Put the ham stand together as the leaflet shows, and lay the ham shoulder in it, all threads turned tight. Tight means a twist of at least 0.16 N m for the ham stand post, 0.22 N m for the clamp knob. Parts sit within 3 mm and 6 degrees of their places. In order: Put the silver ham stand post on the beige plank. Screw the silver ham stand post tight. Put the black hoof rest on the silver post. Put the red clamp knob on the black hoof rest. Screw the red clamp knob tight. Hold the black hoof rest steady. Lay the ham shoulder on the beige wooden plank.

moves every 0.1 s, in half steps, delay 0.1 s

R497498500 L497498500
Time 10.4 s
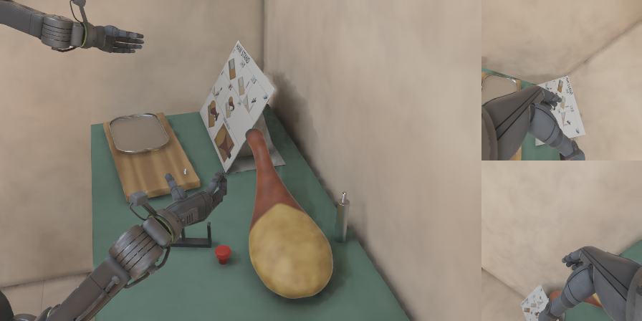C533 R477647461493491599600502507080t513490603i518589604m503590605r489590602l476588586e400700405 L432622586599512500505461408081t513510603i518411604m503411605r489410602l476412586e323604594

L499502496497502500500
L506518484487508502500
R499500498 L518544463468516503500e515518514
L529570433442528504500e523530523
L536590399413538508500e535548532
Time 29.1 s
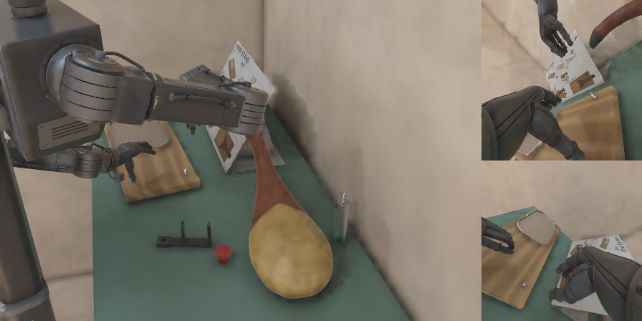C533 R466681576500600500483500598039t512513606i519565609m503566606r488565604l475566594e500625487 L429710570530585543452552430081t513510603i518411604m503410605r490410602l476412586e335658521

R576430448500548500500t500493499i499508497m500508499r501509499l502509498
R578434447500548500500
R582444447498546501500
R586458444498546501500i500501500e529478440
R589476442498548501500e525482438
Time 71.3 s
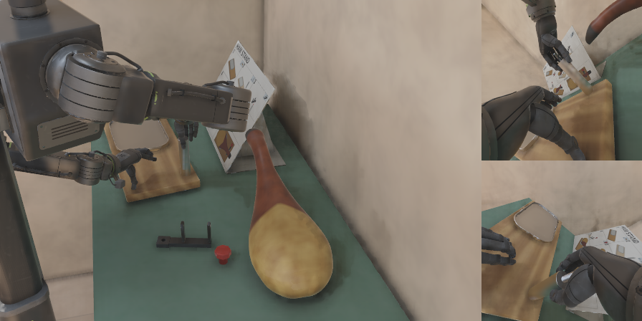C533 R457697581499600500491500600028t511518604i519559605m503559605r490554602l477555592e492628495 L429716570529586542451551429081t513512601i518411604m503410605r490410602l476412586e337659522

Rt501494500i499505500r500510500
Rt501498500r500505500l500505499
Rr500503500
Rt500501500
hold
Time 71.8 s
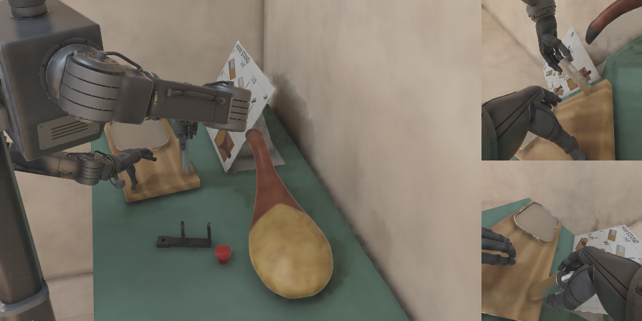C533 R457697581499600500491500600042t512512604i518566606m503567605r489567602l477569591e492628495 L429716570529586542451551429081t513512601i518411604m503410605r490410602l476412586e337659522

R499498498
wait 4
R500500497500492500500t500499500i500501500m500501500r500501500l500501500
R500500497500482500500
R500500500502472499500
R500500500502468499500
R500498500502468499500
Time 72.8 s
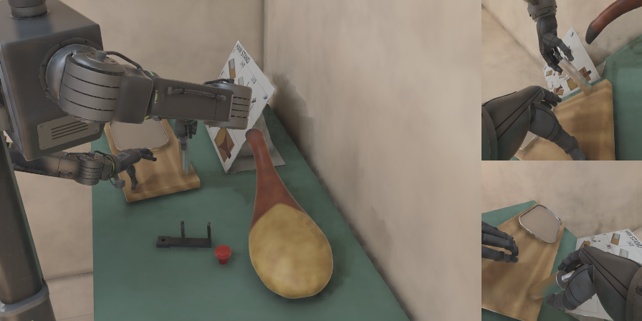C533 R457697581500600500483500598043t512511604i518567605m503567605r489568602l477570591e493626495 L429716570529586542451551429081t513512601i518411604m503410605r490410602l476412586e337659522

R502498499500472500500
R500498500500482500500
hold
hold
hold
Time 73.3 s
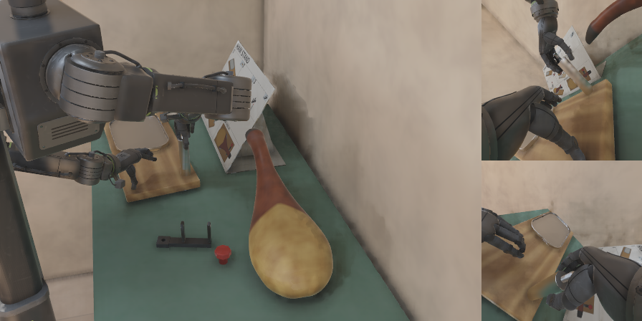C533 R457697581500600500466500594043t512511604i518567605m503567605r489568602l477570591e493623497 L429716570529586542451551429081t513512600i518411604m503410605r490410602l476412586e337659522

hold
R499498498t500505500i500495500m500495500r500495500l500494500
hold
Rt500505500i500495500m500495500r500495500l500494500
Rt500504500i500494500m500495500r500495500l500494500
Rt500504500i500494500m500495500r500495500
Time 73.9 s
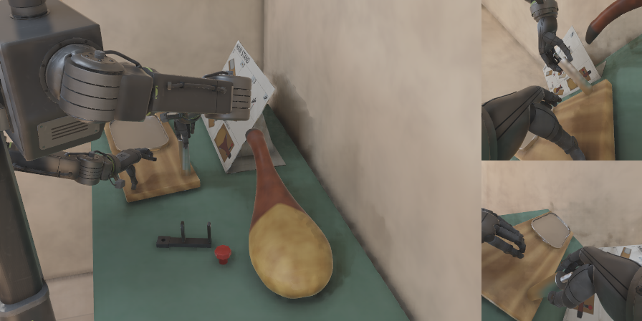C533 R457696581500600500465500594034t512516604i518562606m503562605r489563602l477563591e493623497 L429716570529586542451551429081t513512601i518411604m503410605r490410602l476412586e337659522

Rt500504500i500494500m500495500r500495500l500495500
Rt500504500i500494500m500495500r500495500l500495500
Rt500499500i500499500m500495500r500495500
R499502498m500494500r500495500l500495500
Rt501508498i499494498m500498499r500494500l500495500
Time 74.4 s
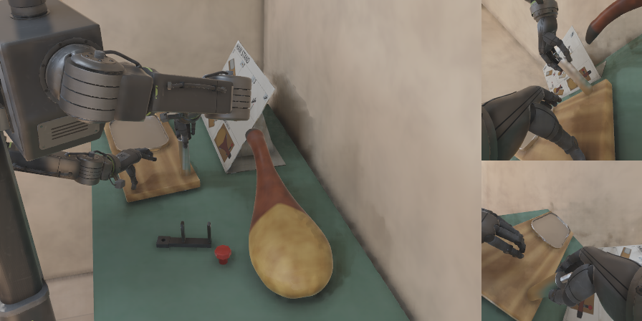C533 R457696581500600500465500594026t512518605i518557606m503556606r489556602l477556592e493623497 L429716570529586542451551429081t513512601i518411604m503410605r490410602l476412586e337659522

Rt502522494i499487496m501496498
R500502497t503532488i499481494m501492496
Rt503529490i499483495
Ri499482494
Rt503529489i499481493m500490496
Rt503532487i500479492
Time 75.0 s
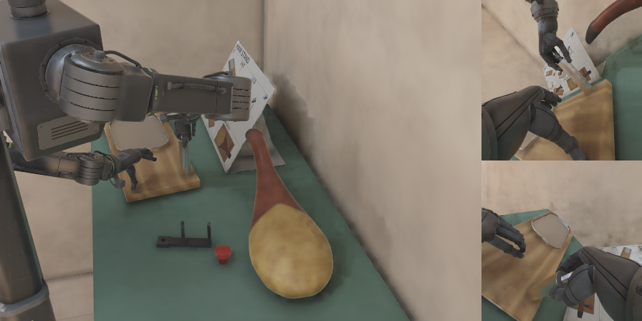C533 R457697581500600500465500594022t513521604i517556606m503555605r490550602l477551591e493623497 L429716570529586542451551429081t513512601i518411604m503410605r490410602l476412586e337659522

hold
Rm501490496
R499502498500502500500i498480493
R499502498500508500500
R499502498500514500500e500500500
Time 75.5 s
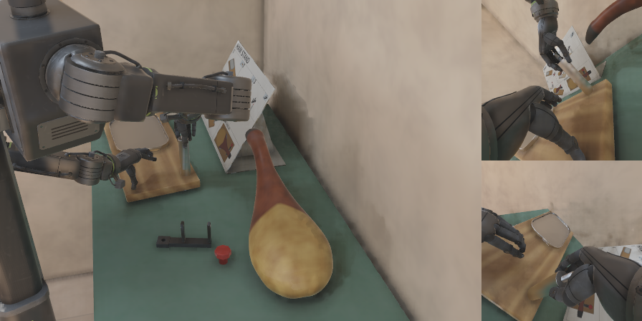C533 R457697581500600500466500594022t513521604i520556606m503555605r490550602l477551591e493623497 L429716570529586542451551429081t513512600i518411604m503410605r490410602l476412586e337659522

R499502498500518500500
R499502498499520498500
R499502498500520500500
R500502500500520500500
R502502499500520500500
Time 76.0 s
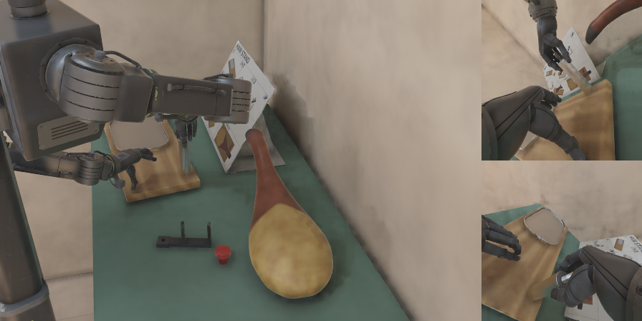C533 R457697581500600500479500598022t510521604i520555606m503556605r490550602l477551591e493624496 L429716570529586542451551429081t513512601i518411604m503410605r490410602l476412586e337659522

R502500499500518500500t508531487
R502502499500514500500
R500502500500510500500
R499500498500500500500
hold
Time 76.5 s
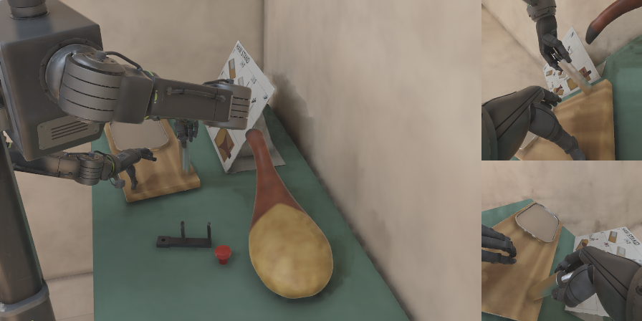C533 R457697581500600500489500599021t509522604i521555606m503556605r490550602l477551591e492627495 L428716570529586542451551429081t513512601i518411604m503410605r490410602l476412586e337659522

Rt510531487i496480492
hold
hold
R502500499500506500500t511531487
R502500499500514500500
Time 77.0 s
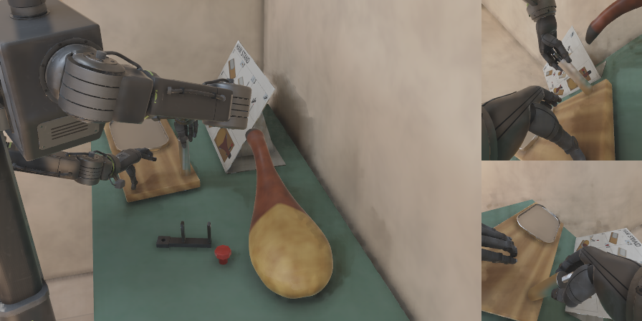C533 R456697581500600500487500599022t509521604i518555606m503556605r490550602l477551591e492627495 L428716570529586542451551429081t513512600i518411604m503410605r490410602l476412586e337659522

R502500499500518500500
R500500500500520500500 Lt500501500
R502500499500522500500t512532486
R502500499502522499500
R500500500502522499500
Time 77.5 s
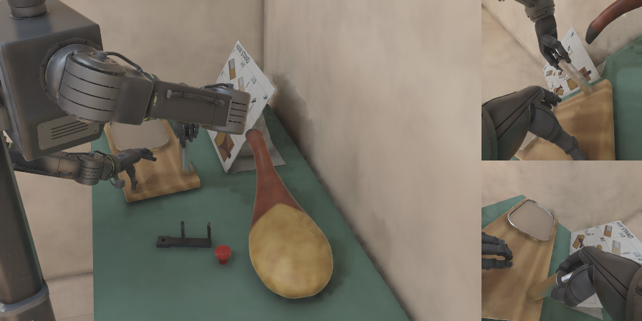C533 R457697581499600500499500600022t510521604i518555606m503556605r490550602l477551591e491629494 L428716570529586542451551429081t513512601i518411604m503410605r490410602l476412586e337659522

R500500500500522500500
R500500497500498500500
hold
Rt513532486
hold
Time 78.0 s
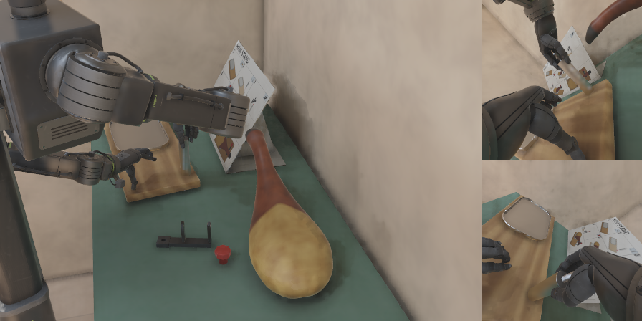C533 R457697581500600501504499600022t510522604i518556606m503556605r490550602l477551591e491631494 L429716570529586542451551429081t513513601i518411604m503410605r490410602l476412586e337659522

R500500500
Rt511526491i499482494m501491497
Rt504510498i499493498m500497499
Rt500499500i500501500m500501500
R499500498i499502500r500502500l500502500
Rt500499500i499502500m500502500r500503500l500503500
Rt501499500i500502500m500502500r500504500l500504500
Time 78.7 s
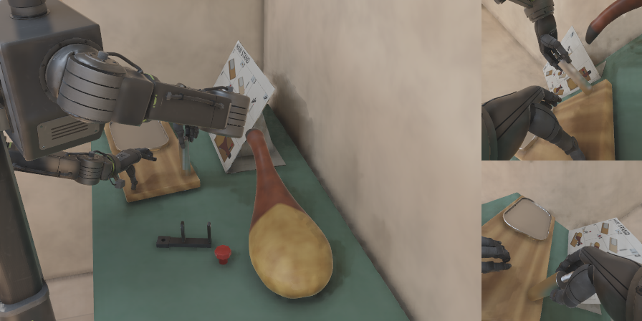C533 R457697581500600501504499600026t510519604i519558606m503557606r489550602l477552592e491630494 L429716570529586542451551429081t513513601i518411604m503410605r490410602l476412586e337659522

Rt501495500i500504500m500505500r500506500l500506500
Rt502491500i500510500m500510500r500514500l500513500
Rt502493500i499508499m501507500l500511500
Rt501496500i499504499r500510500l500509500
Rt501500500r500504500
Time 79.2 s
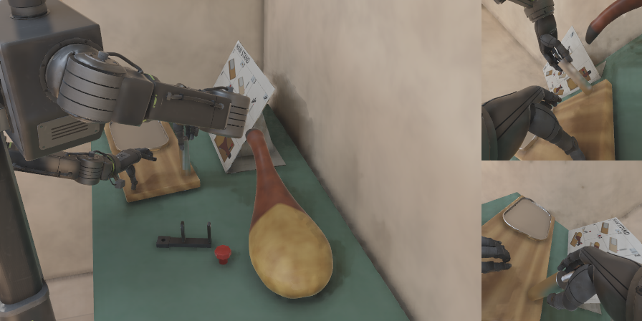C533 R457697581500600501504499600042t512512604i518567605m503566606r489565602l478566592e491631494 L429716570529586542451551429081t513513601i518411604m503410605r490410602l476412586e337659522

Rl499502500
hold
Lt500501499
hold
hold
R499498498
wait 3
R500498500t500495500i500505500m500505499r500505500l500505500 Lt500492503i500505501m500505500r500505500l500503502
R500496500t500493500i500507500m500507499r500507500l500507500 Lt500492504i500510501m500511500r500511500l500508504
R500488500m500506500 Lt500492504i500506501
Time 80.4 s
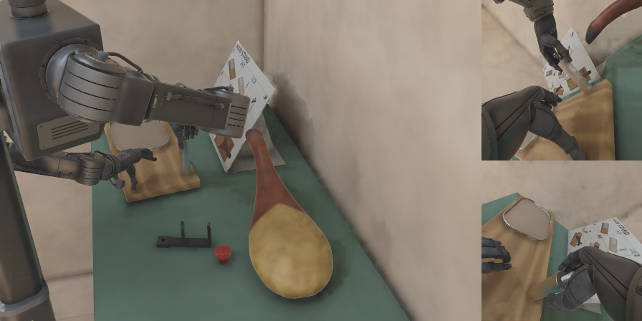C533 R457696581500600501504499600043t513511604i518567605m504567605r489568602l477569592e491630494 L429716570529586542451551429081t513512601i518412605m503411605r490411602l476412586e337659522

R499478498 Li500505500m500505500r500505500l500503501
R502460499 Lt500495500m500502500r500502500l500501500
R502446499500498500500 L502502503t500493501l500501500
R500436493500492500500e526458499 L502498503t500495501m500501500l500501501
R500434486500482500500 L501490502t500489502i500504501m500503500
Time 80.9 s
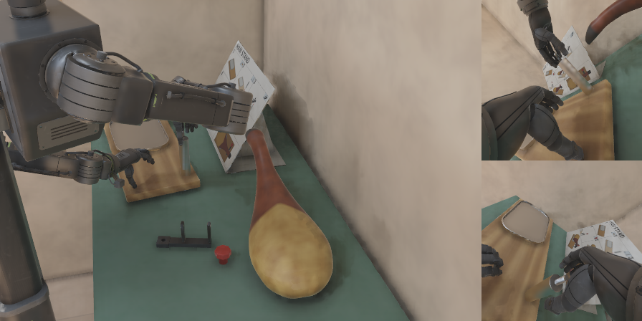C533 R457690581500600501504499600055t513505604i518573605m504573605r489574602l477575592e493628494 L428716570529586542451551429071t513505604i518421605m503421605r490421602l476420589e336659522

R500440476500470500500 L500476500t500484501i500508501m500505500
R500446468498462501500 L500462500t500484501
R499450464498456501500 L508444504500506500500t500506499i500497499m500498500
R501452463498454501500 L517428510502514499500t500511499
R499454464500452500500 L527414518500526497500e472486564
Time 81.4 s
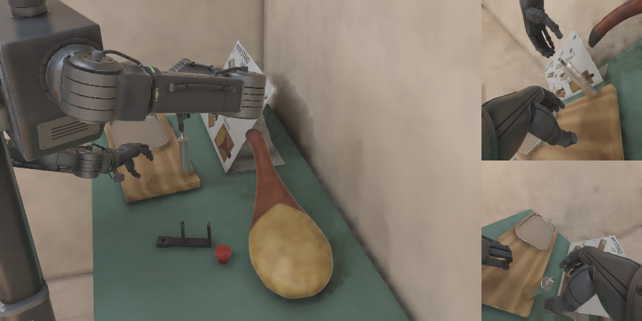C533 R457678576500600501483499598055t513505604i518573605m504573605r489574602l477575592e500617491 L429710570529586542451551430050t513489606i518428606m503425605r490421602l476420590e335658522

R499454464500452500500 L537404525502536496500t500504499e470484602
R501454463500452500500 L544398530502544496500
R501454463498452501500 L548394533502548496500
R499454461498452501500 L549392531500548497500
R500458458498452501500 L551392530500548497500
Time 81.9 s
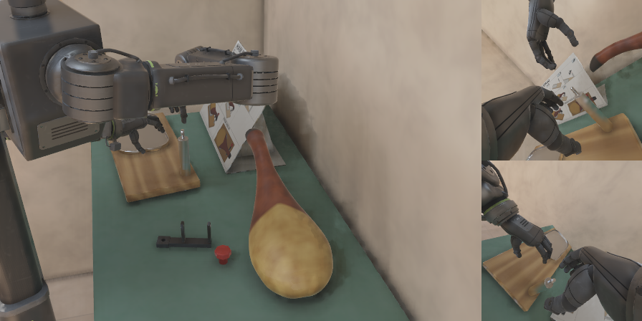C533 R457668568500600501449499586055t513505604i518573605m504573605r489574602l477575592e506608486 L437690576541585534436553445066t513500605i518422605m503422605r490421602l476420590e329654543

R499468454501452502500 L549394531502546496500e518418674
R500480448500452503500 L550394533502548496500e527400667
R500492444498452501500 L550394533502548496500e533384653
R500496441498452501500 L550394533499548496500
R499498440500450500500 L549394531499546496500
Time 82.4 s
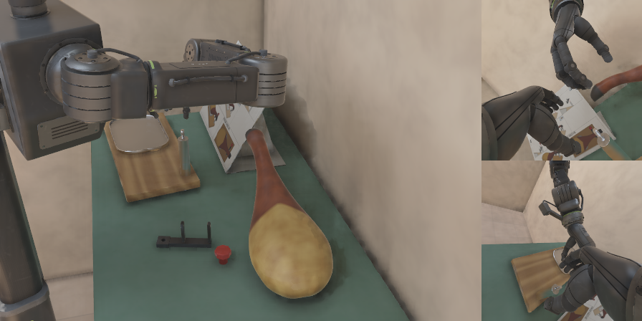C533 R457661558500600501423499563055t513505604i518573605m504573605r489574602l477575592e509606480 L449667583552584518421555472066t513500605i518422605m503422605r490421602l476420590e333636580

R500500438500452500500 L548396533499544496500
R500500438500452500500 L541410527500538497500
R499500437498452501500 L532428524500528497500
R499500437498452501500e506502484 L518456514500516497500
R499502437498452501500 L507478507
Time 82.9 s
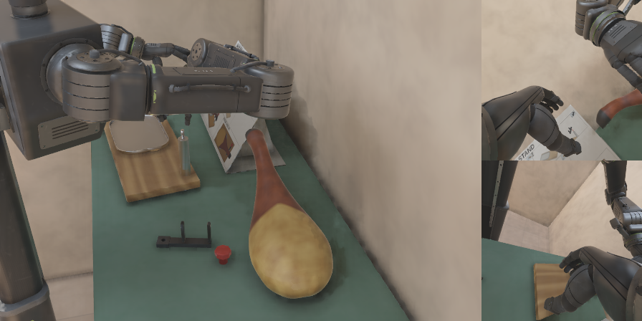C533 R457661546500600501405499532055t513505604i518573605m504573605r489574602l477575592e511609474 L459647588556583501417556497066t513500605i518422605m503422605r490421602l476420590e342612599

R499502440498452501500
R499502440500452500500
R500504441499452498500e503496493
R501510446499452498500e502480503
R500524456497452500500e500468517
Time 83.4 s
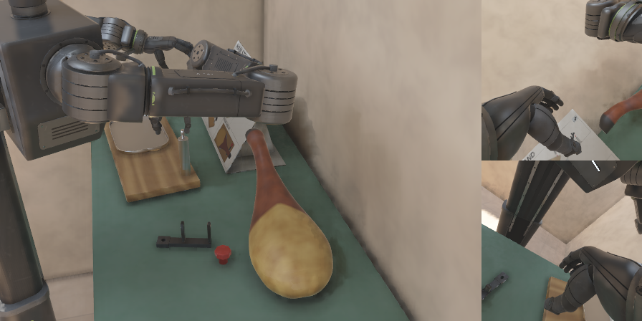C533 R457661534499600501400499501055t513505604i518573605m504573605r489574602l477575592e513609470 L460644590557582500418557499066t513500605i518422605m503422605r490421602l476420590e343610600

R499536464498452501500e495468528
R499546471498452501500e491474536
R499552474500452500500e488484538
R500554476500452500500e484486543
R500554476499452498500e480486548
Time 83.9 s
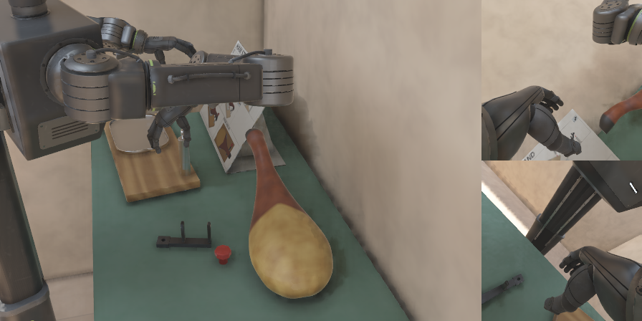C533 R457669526499600500408499462055t513505604i518573605m504573605r489574602l477575592e512604476 L460644590557582500418557499066t513500605i518422605m503422605r490421602l476420590e343610600

R500554476499454498500e481494543
R500554476502454499500e481508538
R498554477500454500500
R498552477500452500500
R500554476500452500500
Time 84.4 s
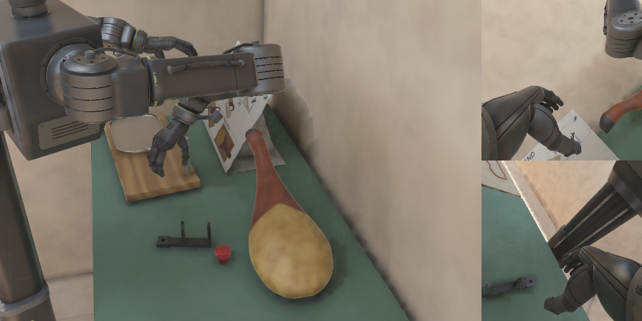C533 R457681521499600500426499432055t513505604i518573605m504573605r489574602l477575592e508604484 L460644590557582500418557499066t513500605i518422605m503422605r490421602l476420590e343610600

R501554477502452499500
R499554478502454499500
R498554477502454499500
R498554477502454499500e475520530
R500554476499452498500e474522528
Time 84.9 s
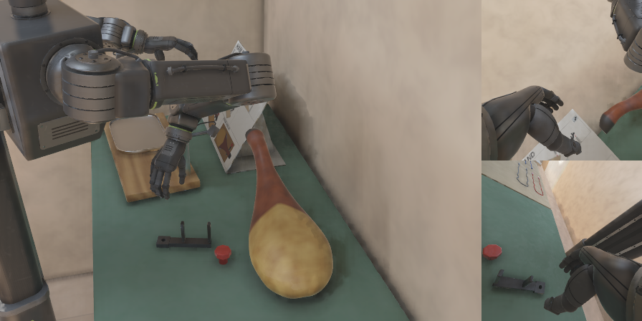C533 R458693516499600500455500411055t513505604i518573605m504573605r489574602l477575592e503611489 L460644590557582500418557499066t513500605i518422605m503422605r490421602l476420590e343610600

R501552477499452498500e474522526
R499550478500454500500e475526523
R499544481502462499500
R498534484502470499500
R499520488
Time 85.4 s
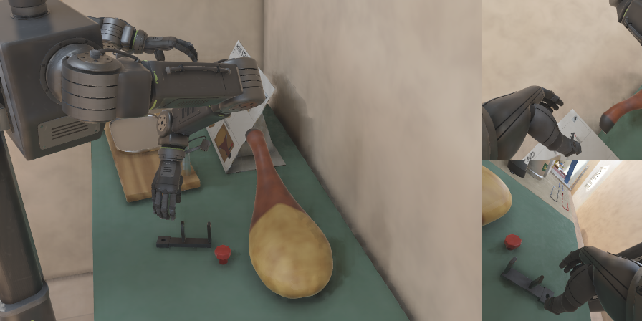C533 R458705512500600500488500401055t513505604i518573605m504573605r489574602l477575592e498616495 L460644590557582500418557499066t513500605i518422605m503422605r490421602l476420590e343610600

R500508493500492500500
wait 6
R499500498
L499498496
hold
hold
hold
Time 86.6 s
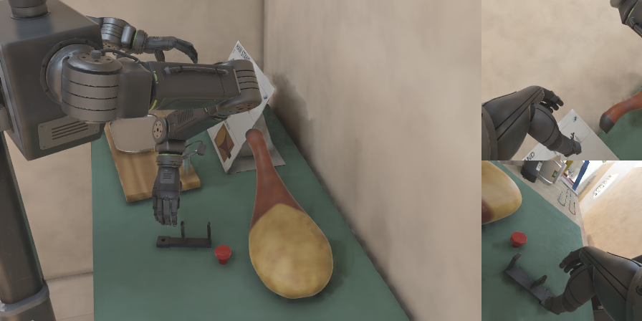C533 R458707511500600500495500400055t513505604i518573605m504573605r489574602l477575592e497617496 L460644590557582500418557499066t513500605i518422605m503422605r490421602l476420590e343610600

R499518496t500506500i500494500m500495500r500495500l500495500
R498540497
R498562497t500506500i500494500m500495500r500495500
R496574498t500504500i500498500m500499500r500497500l500498500
R498578497t501512499i500494500m500497499e474566487
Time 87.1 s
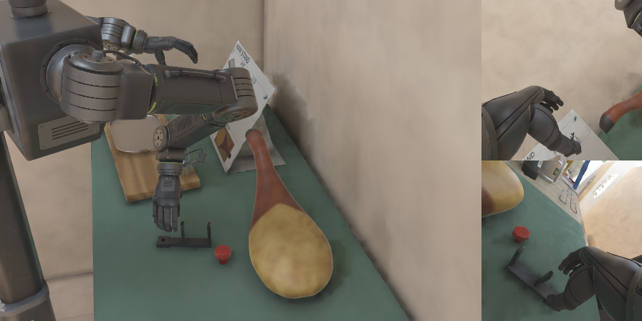C533 R457715511500600499495499400044t513511604i518567605m504568605r489569602l477570592e495621496 L460644590557582500418557499066t513500605i518422605m503422605r490421602l476420590e343610600

R498572497t500502500i500499500m500499500e473568480
R499556496t500498500m500499500e479554481
R499538496
R498522497
Ri500501500
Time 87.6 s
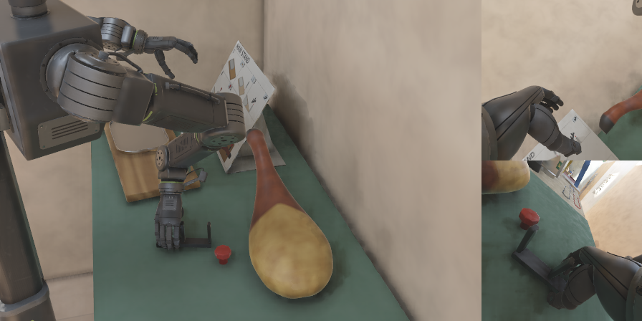C533 R457727511500600499495499400041t513513604i518566605m504567605r489568602l477569592e489634493 L460644589557582500418557499066t513500605i518422605m503422605r490421602l476420590e343610600

R499502498
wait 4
Rt500506500i500495500m500494500r500494500l500496500
Rt500511500i500489500m500489500r500489500l500490500
Rt500512500i500488500m500488500r500488500l500489500
Rt500510500i500490500l500490500
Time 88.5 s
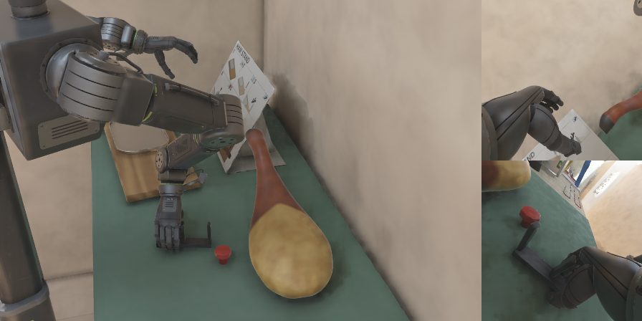C533 R457728511500600500495500400033t513516604i518562605m504562605r489563602l477565592e489635493 L460644590557582500418557499066t513500605i518422605m503422605r490421602l476420590e343610600

Rt500506498i500498499m500499499r500496499
Rt502518494i500494497m500498498r500495499
Rt503529487i499488495m500494497r501494498
Rt503529488i499485495
Rt502528487i499482494m500492497r501494498l500498500
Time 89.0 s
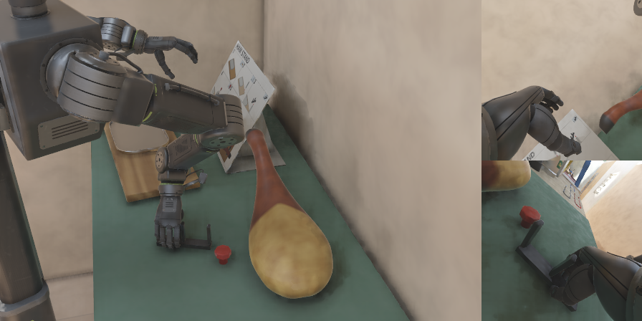C533 R457728511500600500495500400019t514524603i518556604m504555604r489557603l477555592e489635493 L460644590557582500418557499066t513500605i518422605m503422605r490421602l476420590e343610600

Rt501527488
Rm500492497
Rt500527488
hold
hold
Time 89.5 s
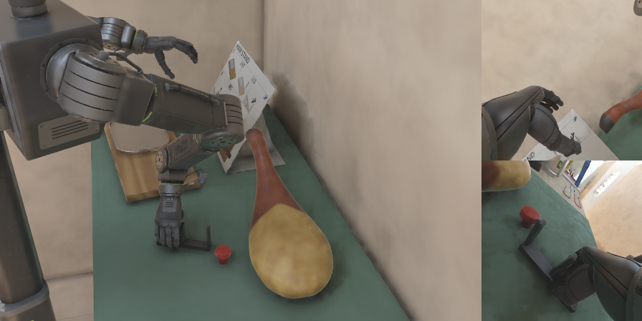C533 R457728511500600500495500400018t515525603i516556605m503555604r489556602l477553592e489635493 L460644590557582500418557499066t513500605i518422605m503422605r490421602l476420590e343610600

R499496498
R499490498
R499480498t499528488i501482494
R499470498
R498462501500506500500
R497454507500516500500t498527488i500483494r500496499e521468502
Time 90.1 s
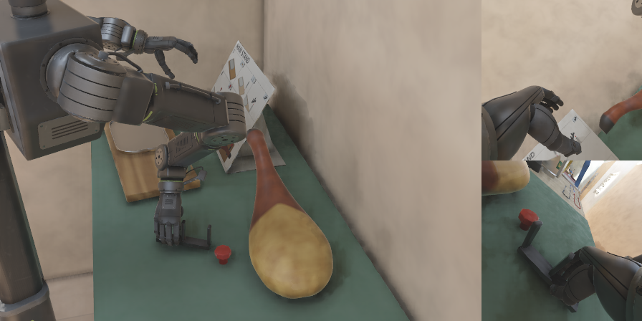C533 R457725511500600500495500400018t514525604i517556605m503554604r489556602l477553592e490633493 L460644590557582500418557499066t513500605i518422605m503422605r490421602l476420590e343610600

R493448515500528500500e520458511
R489444523500538500500t498526489i499484495m501493498e519456509
R488442528500544500500t499525490i499485495e520462501
R488442528500546500500e521470492
R489442530500548500500t499524491e522474489
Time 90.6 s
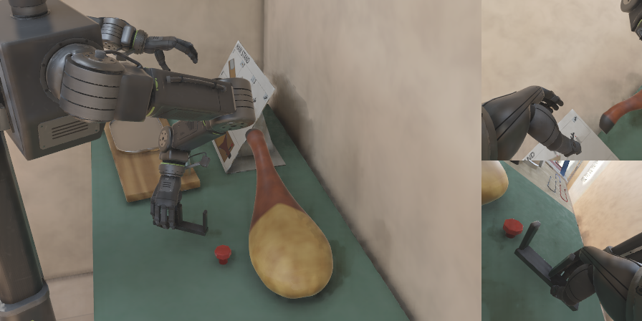C533 R456714515500600500475500403018t513524604i518556605m503555605r489558602l477553592e495625494 L460644590557582500418557499066t513500605i518422605m503422605r490421602l476420590e343610600

R489442530500548500500t499524491i499486495m500493498e522474487
R489442530500548500500e521476488
R488440528500548500500t500523491i499488496m500494498e522472487
R488440528500548500500
R488442528501548502500
